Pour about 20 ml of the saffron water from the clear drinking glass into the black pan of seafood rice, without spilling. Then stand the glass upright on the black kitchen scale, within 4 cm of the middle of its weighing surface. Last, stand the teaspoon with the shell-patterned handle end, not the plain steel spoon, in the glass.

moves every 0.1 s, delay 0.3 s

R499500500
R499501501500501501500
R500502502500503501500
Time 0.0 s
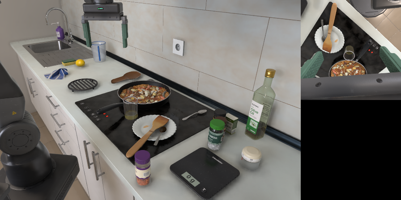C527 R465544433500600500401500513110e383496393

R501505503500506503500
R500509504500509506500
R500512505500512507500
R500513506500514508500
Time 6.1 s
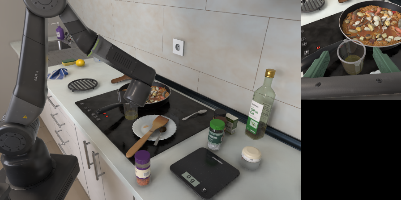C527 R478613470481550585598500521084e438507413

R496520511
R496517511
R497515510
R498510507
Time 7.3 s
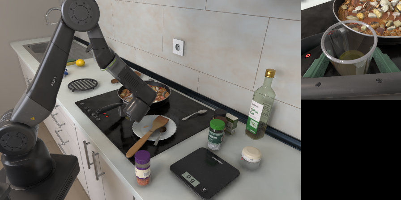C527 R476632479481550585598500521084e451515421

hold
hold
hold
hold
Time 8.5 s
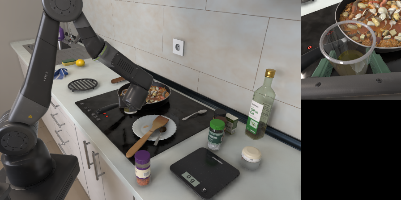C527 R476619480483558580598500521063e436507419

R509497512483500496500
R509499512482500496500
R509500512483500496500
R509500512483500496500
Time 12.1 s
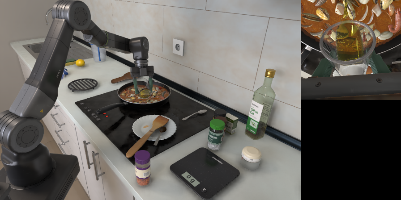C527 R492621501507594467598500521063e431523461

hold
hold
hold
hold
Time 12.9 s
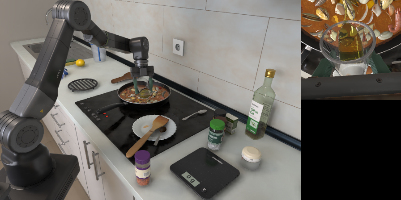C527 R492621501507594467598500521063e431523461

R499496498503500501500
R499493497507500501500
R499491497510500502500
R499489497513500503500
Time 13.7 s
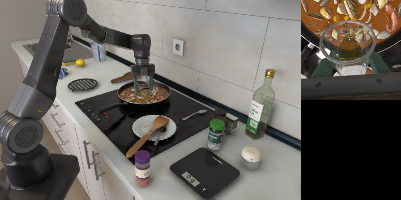C527 R492616500503599487598500521062e430516451

R511487477515501503500
R516488469515501503500
R520488462514501502500
R522487459514501502500
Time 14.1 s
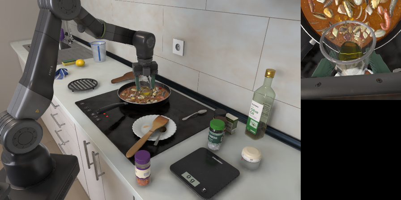C527 R495611494498599511598500521062e429510439

R522488458514501502500
R522489457513501502500
R523489457512502502500
R523489457512501502500
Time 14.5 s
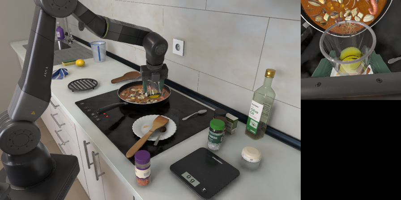C527 R504607479495595530598499520063e431507429

R522490458513501502500
R523490458513501502500
R522491459512501502500
R520492463511501502500
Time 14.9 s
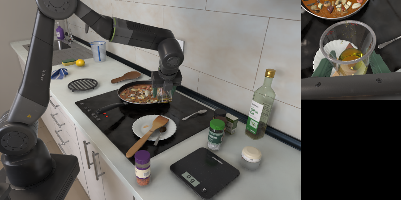C527 R515603460493587549598499518063e437507418

R516493469509501502500
R511495479507501501500
R506497488504500500500
R502498495
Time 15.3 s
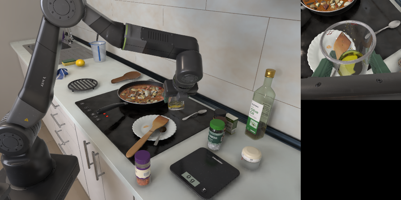C527 R525599443491577564599499516063e446510408

hold
hold
hold
hold
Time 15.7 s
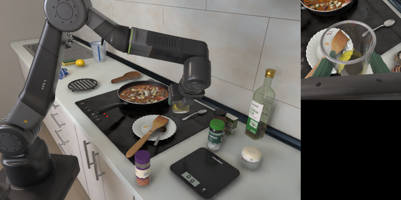C527 R527598438490573567599499515063e449512404

R499499500501500500500
hold
hold
hold
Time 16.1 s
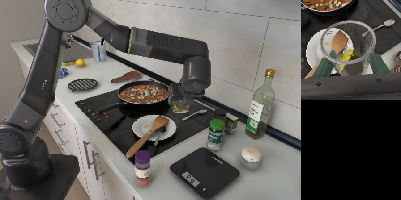C527 R528599438490573568599499515063e449512404

hold
hold
hold
R499499499
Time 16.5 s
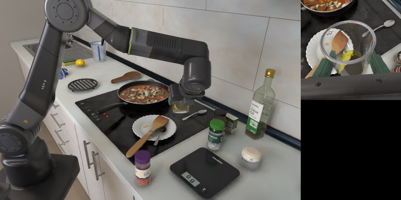C527 R528599438490573568599499515063e450512404

R501502496
R504505490502500501500
R510511481504501501500
R515516472506501501500
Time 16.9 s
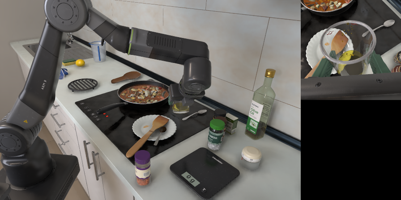C527 R528599437490573568599499515063e450513404

R519520466508501501500
R521522462508501501500
R522523461508501501500
R522523461508500501500
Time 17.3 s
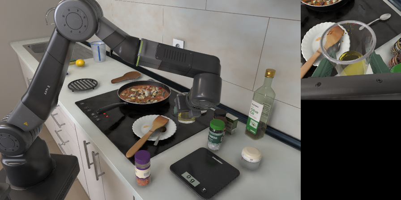C527 R533605428490568573599500514062e457517400

R521523462508500501500
R519521465508501501500
R515519473506501501500
R510518481504501500500
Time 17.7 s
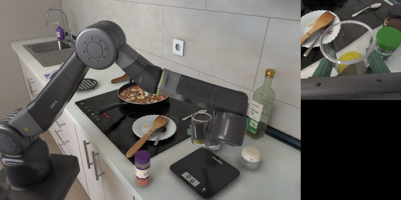C527 R544615411489558581599500514062e471531388

R505516490
R501514497501500500500
R500510500
R500507501500500500522
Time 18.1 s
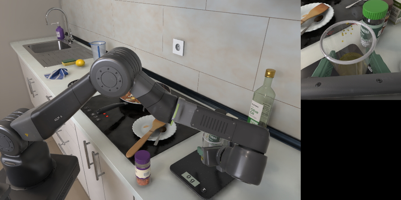C527 R550625399489550586599500513063e481546378

R499503501
hold
hold
hold
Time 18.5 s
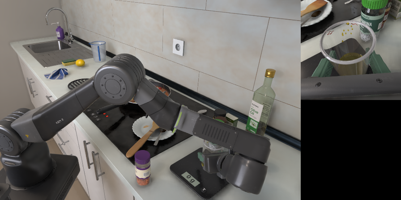C527 R551629399489550586599500513063e482549377

hold
hold
hold
hold
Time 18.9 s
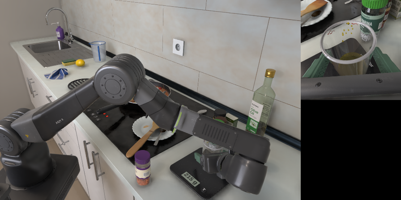C527 R551629399489550586599500513085e482549377

hold
hold
R499499502
hold
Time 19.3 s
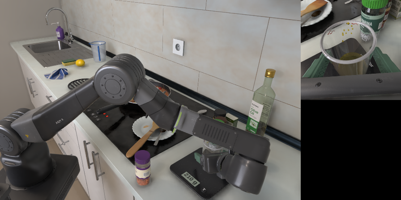C527 R551629399489550586599500513085e482549377

hold
hold
R500494499
R500487497
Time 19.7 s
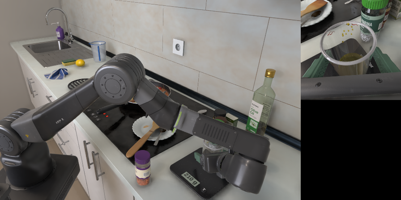C527 R551629399489550586599500513085e482548377

R500477493
R500467491
R500460490499499499500
R499460493499498498500
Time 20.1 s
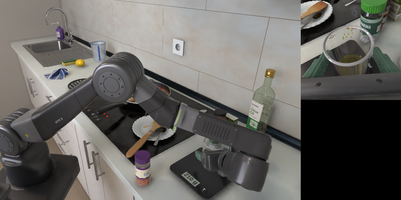C527 R551623397489550586599500513085e481546377

R498469499498495496500
R497480506497492494500
R496490514495490491500
R495498519494488489500
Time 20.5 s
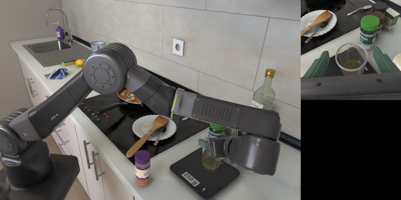C527 R551607394487552584599497517085e477541377

R494501521494487489500
R494502521494487489500
R494502521494487488500
R495501520494487488500
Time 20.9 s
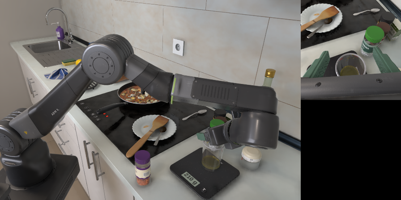C527 R549605401482561577593484534085e475537383

R494501520494487489500
R495502520494487489500
R495502520494487488500
R495502520494487488460
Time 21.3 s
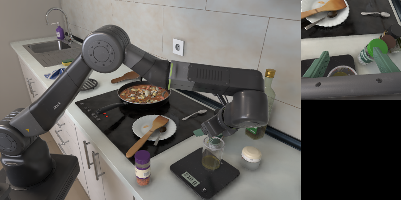C527 R547606410479571567580473554085e473533391

R495501520494488489460
R496501519493488489460
R496501519493487488460
R496501520494487488479
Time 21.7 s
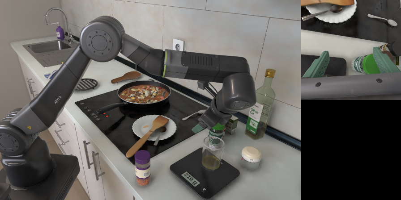C527 R545607417480579558564466569085e470529397

R496501520494487489500
R496501519494487489500
R496501519494487488500
R496500519494487488500
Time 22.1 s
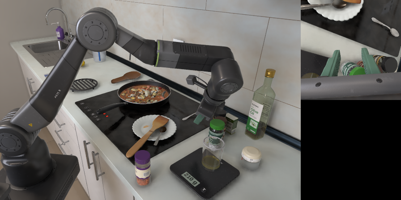C527 R544608427485588545540464584040e465524407

R496500520494487488500
R497501520494488488500
R498502521494488489500
R500504524494487489500
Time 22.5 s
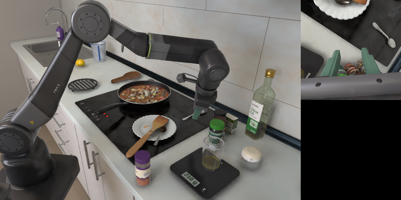C527 R543609436493594535515467593040e459520413

R502508529494487488500
R504512533494487488500
R507515536494487488500
R509517538494487488500
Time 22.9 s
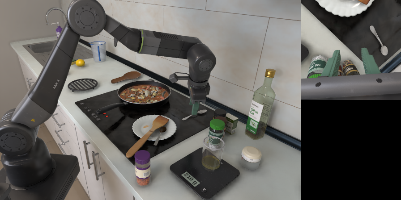C527 R543610445503596527494473596040e455518418

R508517539494487488500
R508517539494488489500
R508515535495489490500
R506513530496490491500
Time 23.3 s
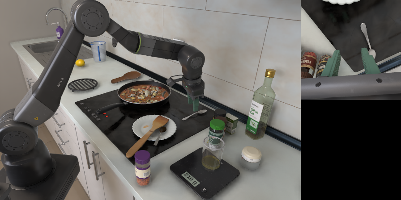C527 R546618461515597519471486595040e455520428

R504508520497493493500
R502504512499496496500
R500501505500499498500
R499499501500500499500
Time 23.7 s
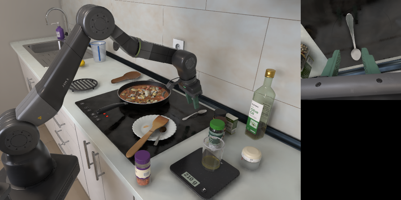C527 R549624476526595516454498589040e456525438

hold
hold
hold
hold
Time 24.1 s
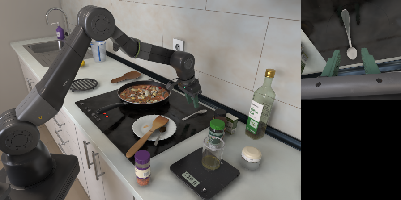C527 R550625479529595515452500588040e456527440

R499499498
R499499497
hold
hold
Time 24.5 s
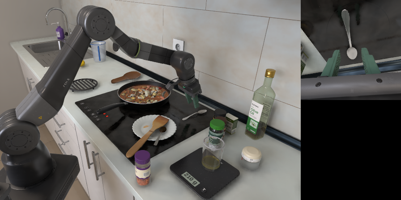C527 R550625478528595515452500588040e456527440

hold
hold
hold
R499499499
